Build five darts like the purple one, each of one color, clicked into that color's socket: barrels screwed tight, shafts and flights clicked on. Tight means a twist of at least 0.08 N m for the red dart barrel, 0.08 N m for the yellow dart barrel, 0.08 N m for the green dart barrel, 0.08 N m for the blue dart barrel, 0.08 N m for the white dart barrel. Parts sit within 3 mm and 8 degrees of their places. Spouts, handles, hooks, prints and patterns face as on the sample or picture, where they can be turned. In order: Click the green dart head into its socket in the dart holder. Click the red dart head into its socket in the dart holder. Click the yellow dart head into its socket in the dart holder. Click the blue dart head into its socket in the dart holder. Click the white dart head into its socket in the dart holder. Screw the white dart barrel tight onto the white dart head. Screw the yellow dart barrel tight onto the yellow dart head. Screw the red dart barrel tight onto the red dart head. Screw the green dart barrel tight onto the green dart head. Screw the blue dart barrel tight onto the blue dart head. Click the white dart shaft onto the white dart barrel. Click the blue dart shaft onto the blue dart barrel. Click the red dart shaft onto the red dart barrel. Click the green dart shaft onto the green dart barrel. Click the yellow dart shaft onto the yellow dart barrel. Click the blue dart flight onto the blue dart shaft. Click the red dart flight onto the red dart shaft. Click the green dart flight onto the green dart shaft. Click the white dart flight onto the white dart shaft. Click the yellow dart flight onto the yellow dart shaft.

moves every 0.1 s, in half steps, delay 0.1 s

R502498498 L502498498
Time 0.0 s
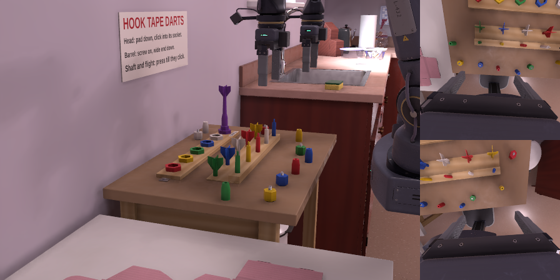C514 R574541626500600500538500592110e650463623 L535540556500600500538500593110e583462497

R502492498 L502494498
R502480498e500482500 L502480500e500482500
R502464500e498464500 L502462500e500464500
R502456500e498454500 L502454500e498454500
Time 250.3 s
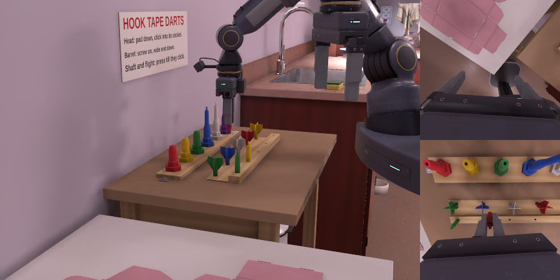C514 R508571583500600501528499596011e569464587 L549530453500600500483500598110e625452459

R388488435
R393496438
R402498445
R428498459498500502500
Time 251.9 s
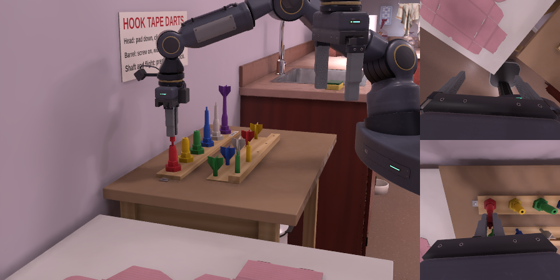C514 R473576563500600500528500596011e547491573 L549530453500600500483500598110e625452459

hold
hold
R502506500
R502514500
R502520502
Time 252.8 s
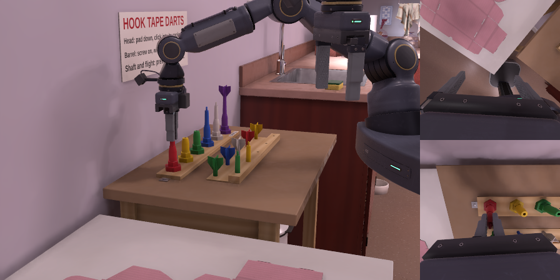C514 R473578563499600500528500596011e546493573 L549530453500600500483500599110e625452459

hold
hold
R502514502
R502498502
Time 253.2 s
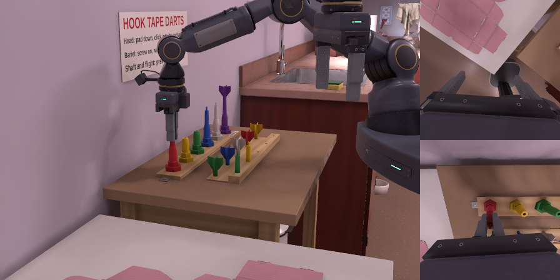C514 R473578563499600500528500596011e546493573 L549530453500600500483500598110e625452459

R502494502
hold
hold
hold
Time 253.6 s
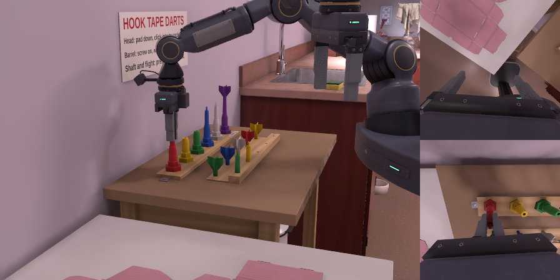C514 R473578563500600500528500596011e546492573 L549530453500600500483500598110e625452459

R504494499500500500519
hold
hold
hold
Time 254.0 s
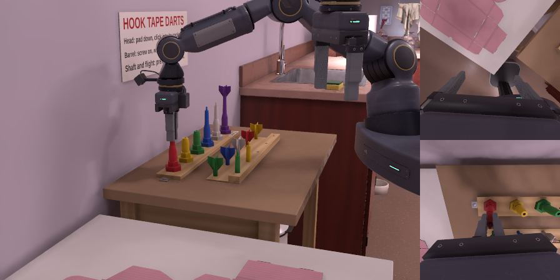C514 R473578563500600500528500596024e547492573 L549530453500600500483500599110e625452459

R502498502
hold
R502498502
R502480502
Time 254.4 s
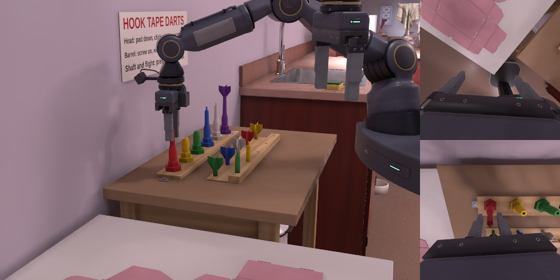C514 R473578563500600500528500596030e547492573 L549530453500600500483500598110e625452459

R502460502
R502446502500496500500
R504446499500492500500
R513468496500490500500
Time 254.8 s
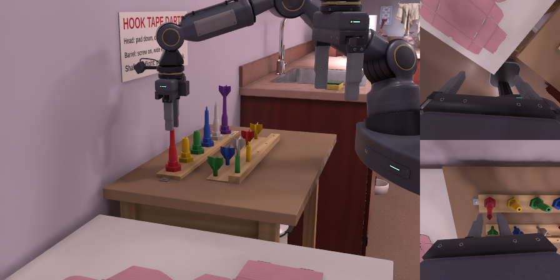C514 R473568563500600500525500597030e548488574 L549530453500600500483500598110e625452459

R527492494500488500500
R558514484500486500500
R589526475500486500500
R610536468500486500500
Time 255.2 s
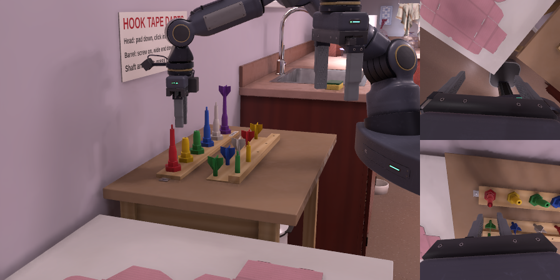C514 R485570559500600500515500599030e555479574 L549530453500600500483500598110e625452459

R618542467500486500500
R618542467500486500500
R609536470500486500500
R584526478500490498500
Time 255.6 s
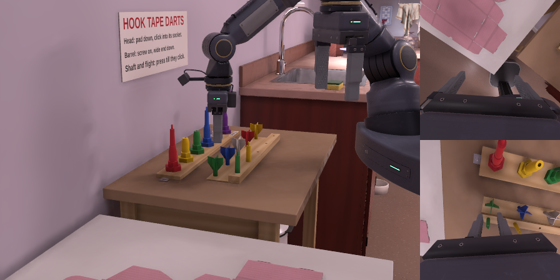C514 R508578552499600500505500600030e565469572 L549530453500600500483500598110e625452459

R555514487500494498500
R525506494500496498500
hold
R502500502
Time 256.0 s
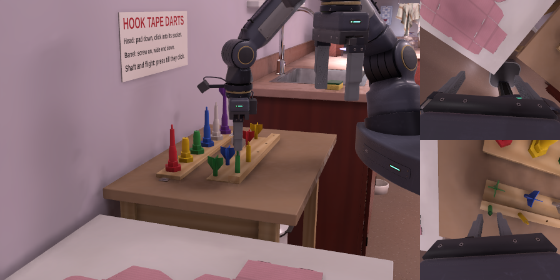C514 R515581550500600500502500600030e567467571 L549530453500600500483500598110e625452459

hold
R502502502
R502522502
R500546502
R500554502
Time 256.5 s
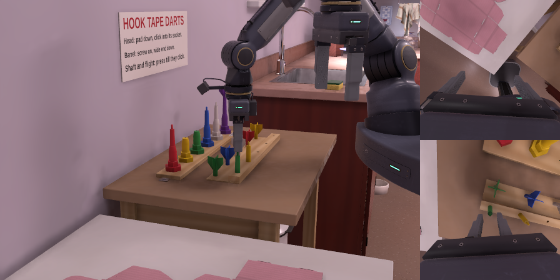C514 R515582550500600500502500600030e566468571 L549530453500600500483500598110e625452459

R500548500500500502470
R502530502
R502512502
hold
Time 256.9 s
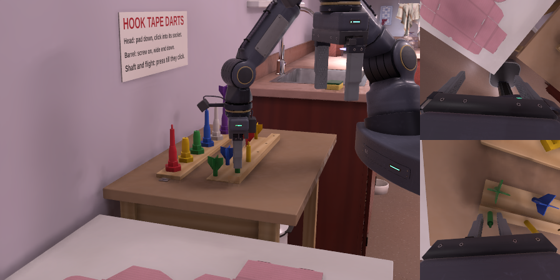C514 R515592550500600500502500600024e562473568 L549530453500600500483500598110e625452459

hold
hold
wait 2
R502488500
R501476504
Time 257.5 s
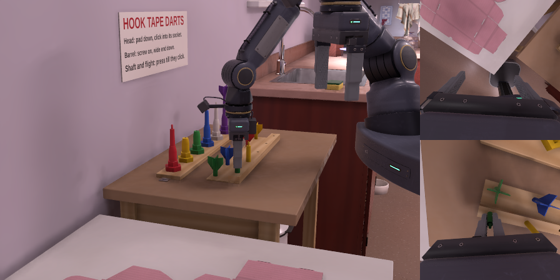C514 R515593550500600500502500600011e561473568 L549530453500600500483500598110e625452459

R495452517
R485432535e523472529
R470420562e521472543
R456416588e515478556
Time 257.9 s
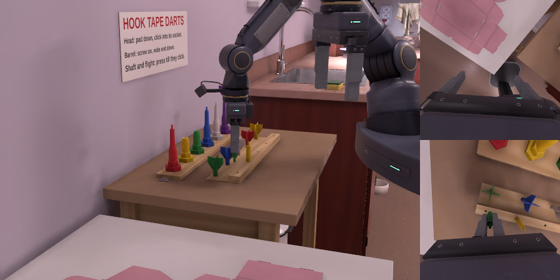C514 R511579557499600500502500600011e567467575 L549530453500600500483500598110e625452459

R448426604
R445440612
R445466610
R443482613500500500500
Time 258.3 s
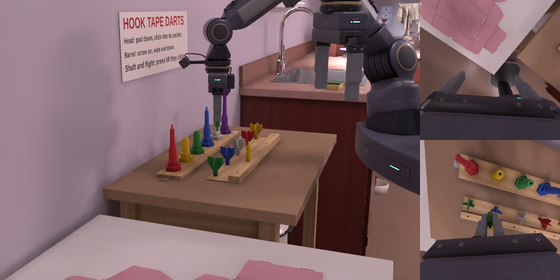C514 R500567580500600500502500600011e566466587 L549530453500600500483500598110e625452459

R448494606
R453500599
R465510571
R479516544
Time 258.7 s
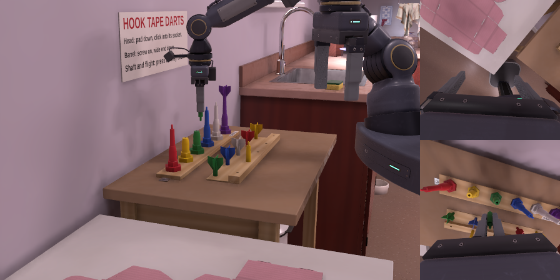C514 R490566599500600500502500600011e561472594 L549530453500600500483500598110e625452459

R491512520
hold
hold
hold
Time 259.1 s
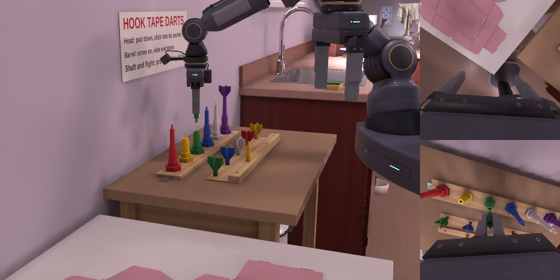C514 R488569603500600500502500600011e558475596 L549530453500600500483500598110e625452459

hold
R502512500
R504526499
R504530499
R502522500
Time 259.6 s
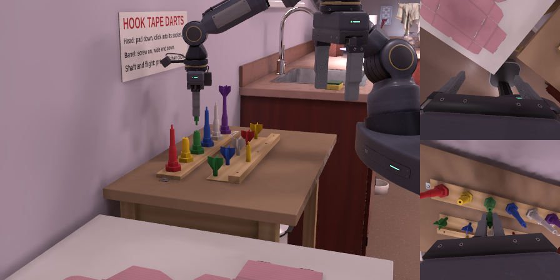C514 R488572603500600500502500600011e557476596 L549530453500600500483500598110e625452459

R502520500
R502518500
hold
hold
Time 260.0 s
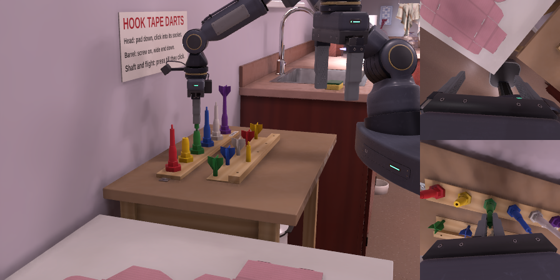C514 R488577602500600500502500600011e556478596 L549530453500600500483500598110e625452459

R502498500
hold
R502500502
R502506502
R502514500
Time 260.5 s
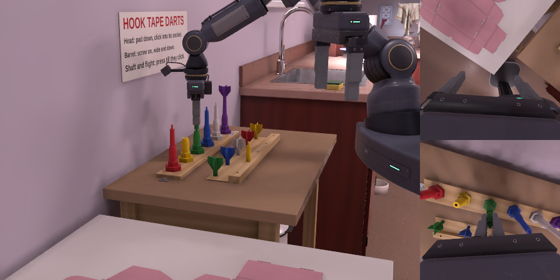C514 R488577603500600500502500600011e556478596 L549530453500600500483500598110e625452459

R502518500
R502522500
R502530500
R502536500
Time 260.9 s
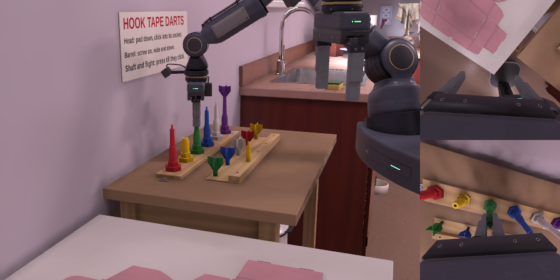C514 R488578602499600500502500600011e555479596 L549530453500600500483500599110e625452459

R502536502
hold
hold
R502516502
R502498502
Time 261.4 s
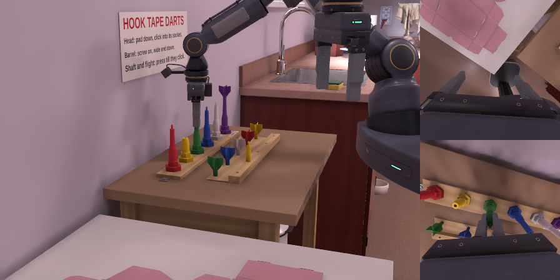C514 R488578602499600500502500600011e555479596 L550530453500600500483500598110e625452459

R502494502
hold
hold
hold
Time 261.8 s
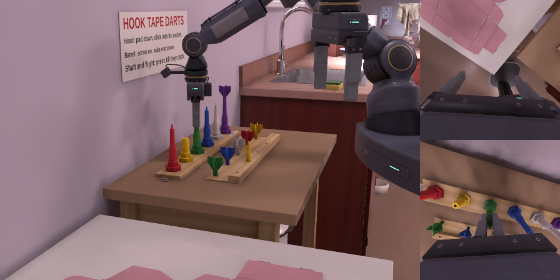C514 R488578602500600500502500600011e555479596 L549530453500600500483500598110e625452459

R502494500500500500519
hold
hold
hold
hold
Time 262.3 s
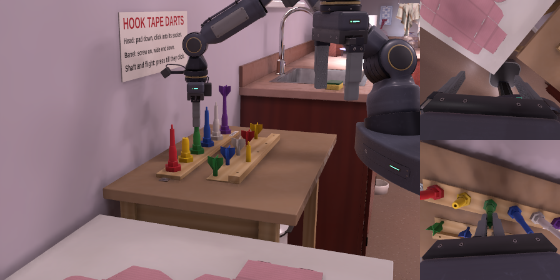C514 R488578603500600500502500600024e555478596 L549530453500600500483500598110e625452459

hold
R502498500
R502482500
R502464500
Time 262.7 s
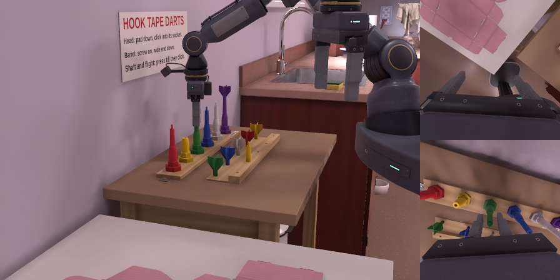C514 R488577602500600500502500600030e555478596 L549530453500600500483500598110e625452459

R504446499
R508438497
R524456484
R542486469
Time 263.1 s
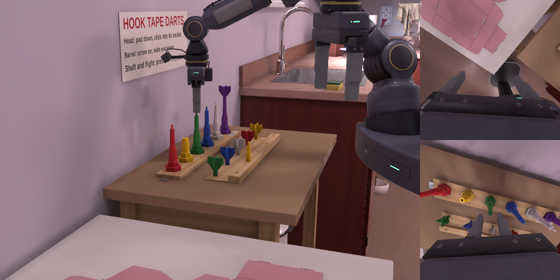C514 R490565601500600500502500600030e561472596 L549530453500600500483500598110e625452459

R563510451
R583524436
R593538426
R593548426
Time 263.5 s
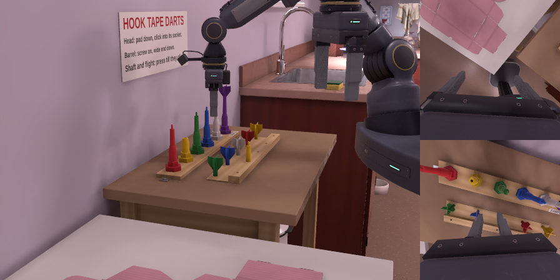C514 R506570588500600500502500600030e569465592 L549530453500600500483500598110e625452459

R590550429
R581542436
R561528454
R538516474e506496477
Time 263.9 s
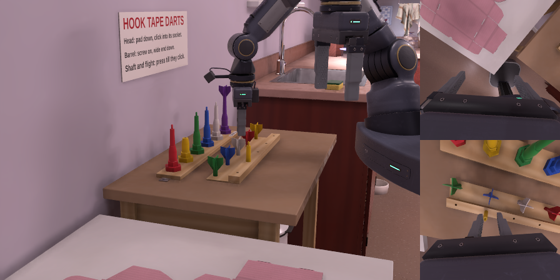C514 R522579575500600500502500600030e573462586 L549530453500600500483500598110e625452459

R518508489e501500484
Re499502494
hold
hold
R502522500
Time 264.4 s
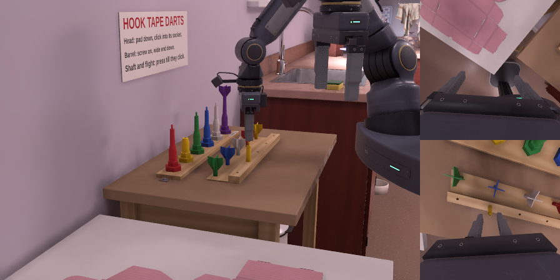C514 R524581573500600500502500600030e573461584 L549530453500600500483500599110e625452459

R502546500
R500556500
R500550500500500500470
R502532500
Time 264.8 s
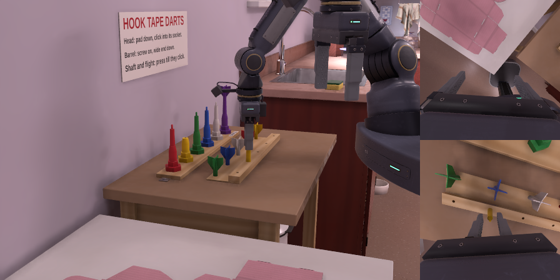C514 R524588573500600500502500600030e568465583 L549530453500600500483500598110e625452459

R502512502
hold
hold
hold
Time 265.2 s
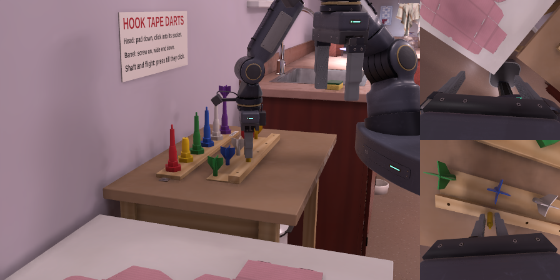C514 R524593573500600500502500600013e565468582 L549530453500600500483500598110e625452459

hold
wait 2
R502486500
R498470500
R487444504
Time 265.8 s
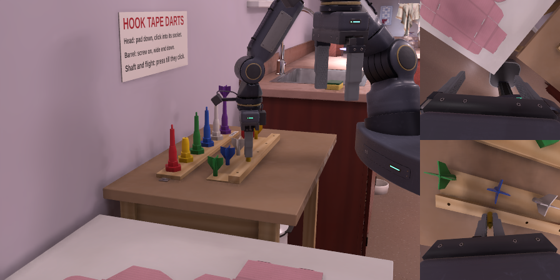C514 R524592573500600500502500600011e565467582 L549530453500600500483500598110e625452459

R467422509
R437410514
R410412519
R392430524
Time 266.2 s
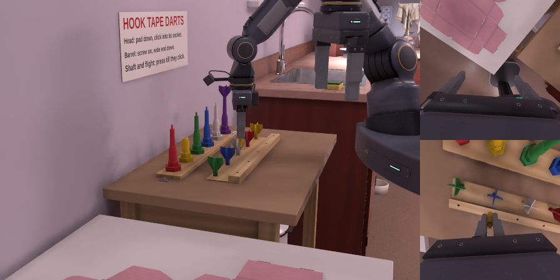C514 R516577575500600500502500600011e571463585 L549530453500600500483500598110e625452459

R386454525
R386476525
R398496523
R424510516
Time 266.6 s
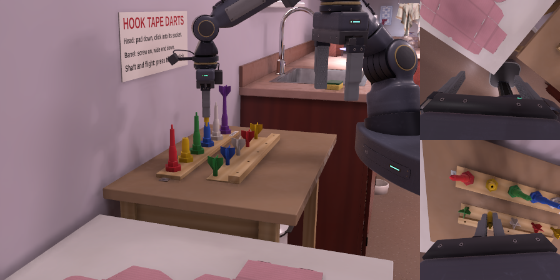C514 R493566580501600500502500600011e562471586 L549530453500600500483500598110e625452459

R453516512
R479512506
hold
hold
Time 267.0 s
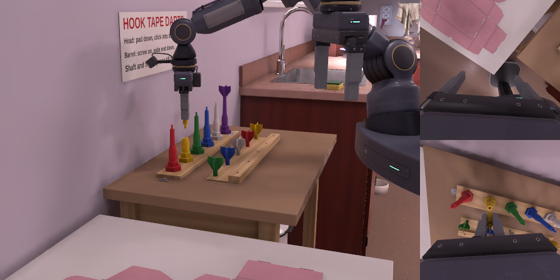C514 R481569583501600500502500600011e553480586 L549530453500600500483500598110e625452459

hold
R502512500
R502526500
R502530502
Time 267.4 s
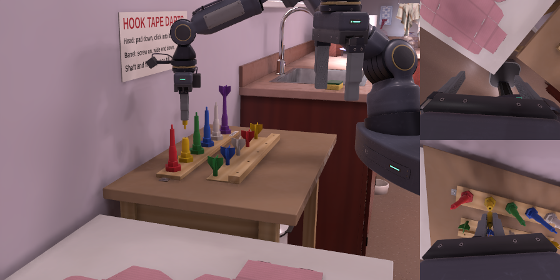C514 R481571583500600500502500600011e552481585 L549530453500600500483500598110e625452459

R500522502
R502518500
R502518500
hold
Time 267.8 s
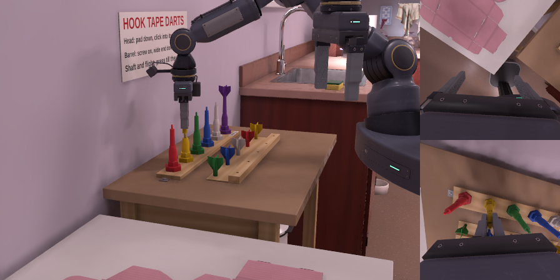C514 R481576583500600500502500600011e551483585 L549530453500600500483500598110e625452459

hold
hold
R502506500
R502516500
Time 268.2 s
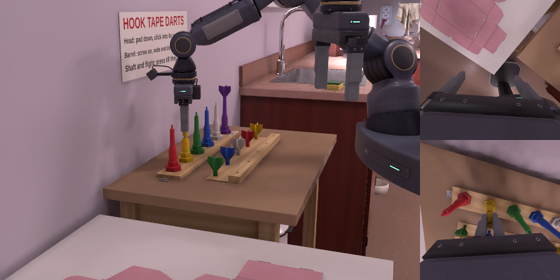C514 R481577583500600500502500600011e551483585 L549530453500600500483500598110e625452459

R502520502
R502520502
R500528502
R500534502
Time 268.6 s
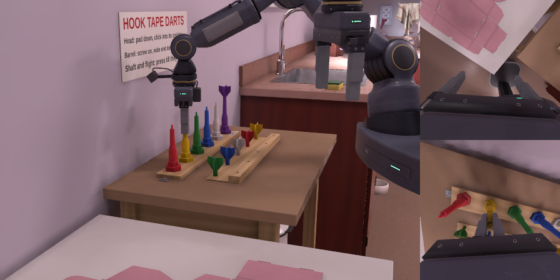C514 R481578583500600500502500600011e550484585 L549530453500600500483500599110e625452459

R502536502
hold
hold
R502516502
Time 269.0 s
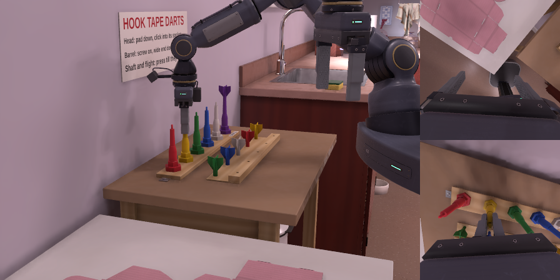C514 R481578583500600500502500600011e550485585 L550530453500600500483500598110e625452459

R502498502
R502494502
hold
hold
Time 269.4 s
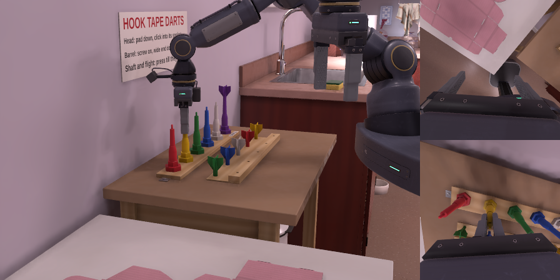C514 R481578583500600500502500600011e551484585 L549530453500600500483500598110e625453459

hold
R502494500500500500519
hold
hold
hold
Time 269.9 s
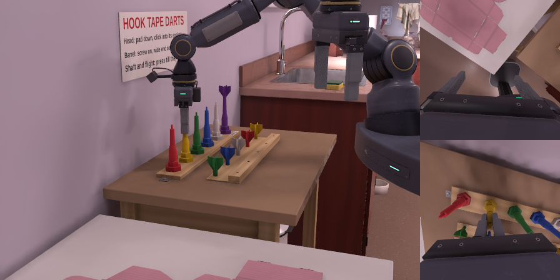C514 R481578583500600500502500600020e551484585 L549530453500600500483500598110e625452459

R502496502
hold
R502498502
R502484500
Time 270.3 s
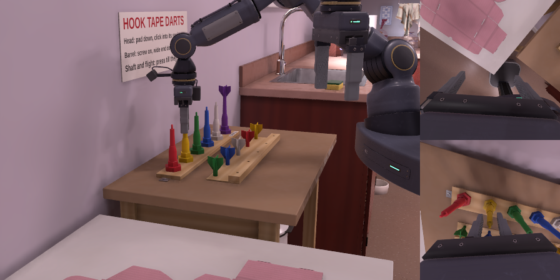C514 R481577583500600500502500600030e551484585 L549530453500600500483500598110e625452459

R502468500500498502500
R502450500500492502500
R504444499500486500508
R512462498500478500500
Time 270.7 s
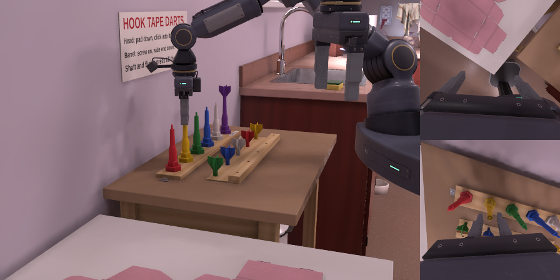C514 R481570583500600500498500600030e553481586 L549530453500600500483500598110e625452459

R528492497500472500500
R560526494500470500500
R588550490500470500500
R605568487500470500500
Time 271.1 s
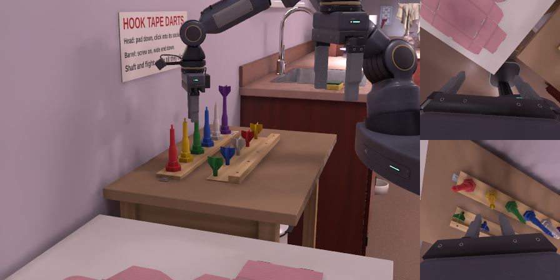C514 R492573581500600500475500597038e559473588 L549530453500600500483500598110e625452459

R605572487500472500500
R582558491500480500500
R556538495500486498500
R526518498
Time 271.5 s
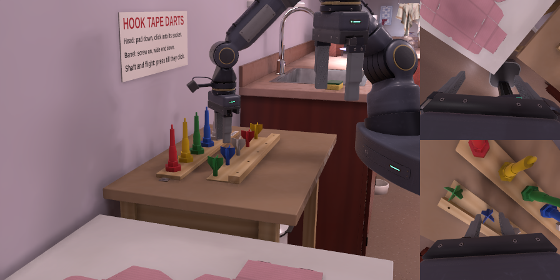C514 R508584579499600500461500592038e563470589 L549530453500600500483500598110e625452459

R510506498500498500500
hold
hold
R502514502
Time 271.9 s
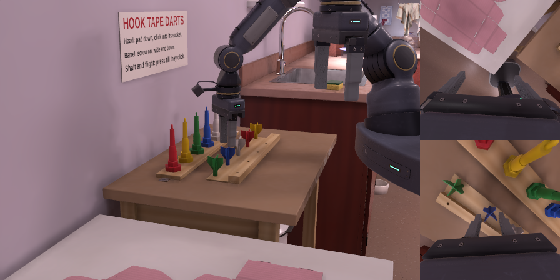C514 R510586579500600500459500591038e563470589 L549530453500600500483500598110e625452459

R502532502
R502538500
R500532500500500500462
R502522500
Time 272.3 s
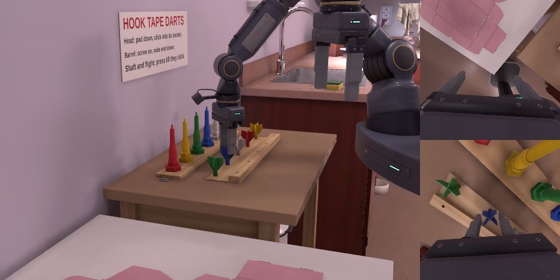C514 R510593579500600500459500591038e559474588 L549530453500600500483500598110e625452459

R502510502
hold
hold
hold
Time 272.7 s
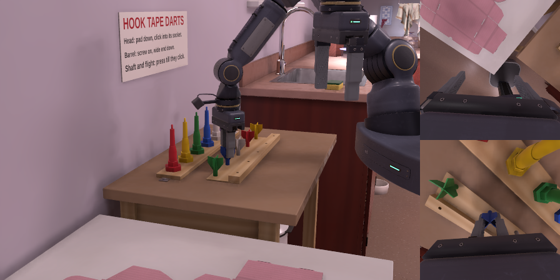C514 R510594579500600500459500591021e558474588 L549530453500600500483500598110e625452459

hold
R502492500
R502484500
R502468500
R501454504
R497436517
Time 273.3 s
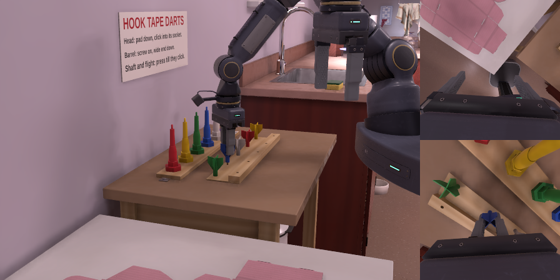C514 R510591579500600500459500591021e560473589 L549530453500600500483500598110e625452459

R490426538
R479422568
R471420594
R466420613
